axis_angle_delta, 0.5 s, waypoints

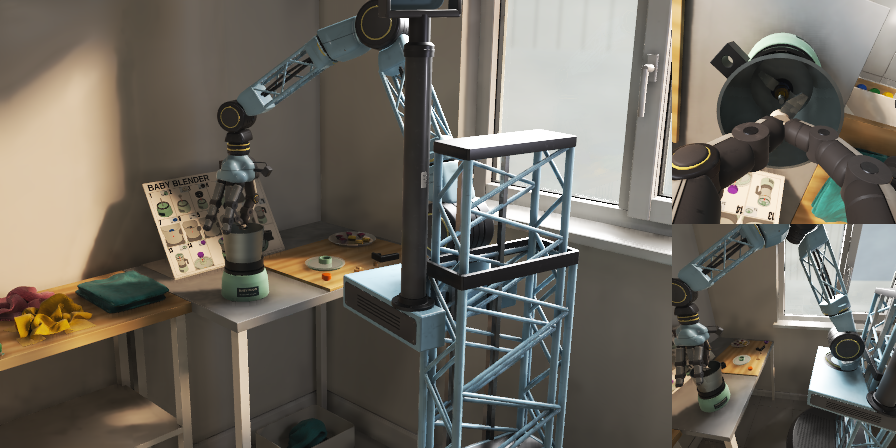R 600 295 223, 0 0 -100, -44 90 0, 0, tips 0 -11 176, 30 95 176, 0 9 178, -30 102 174. Base. Camera -1301 1128 776, 83 -49 -27, -51 -86 0

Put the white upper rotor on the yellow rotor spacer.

position: -0.1 0.0 -2.2; rotation: 0.02 -0.01 -1.00 3.4; thumb: 0.0 2.3 -1.2; index: 0.0 0.0 0.0; middle: 0.0 -3.5 -2.1; ring: 0.0 0.7 -0.4
base: 0.0 0.0 0.0
